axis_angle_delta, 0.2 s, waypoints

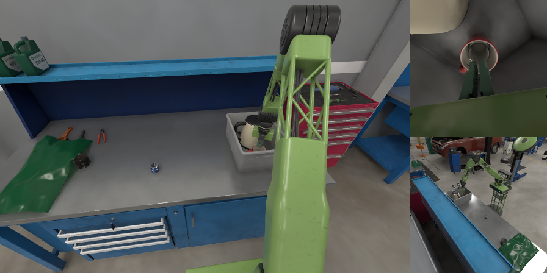R 759 -240 110, 0 0 -100, -50 -87 0, 7. Base. Camera 24 184 854, 76 -10 -64, -13 -99 0

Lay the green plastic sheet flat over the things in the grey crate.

position: 0.2 2.1 3.9; rotation: 0.98 0.13 0.14 1.8; gripper: 0.8
base: 0.0 0.0 0.0
